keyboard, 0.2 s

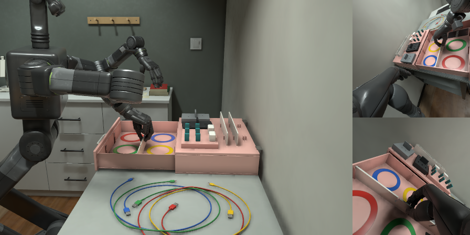R -135 468 1174, 7 100 0, 100 -7 -1, 1, tips 15 39 125, 24 56 125, 7 55 125, -10 43 56, -22 39 54. L -139 309 1505, 0 100 0, -74 0 68, 96, tips 15 12 123, 21 -106 124, 4 -106 125, -13 -107 122, -28 -104 102. Base. Camera 1324, 0 31 95, 100 0 0

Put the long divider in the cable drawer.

R> r1 z2 thumb 0 -3 1 index 0 1 0 middle 0 1 0 little -1 1 0
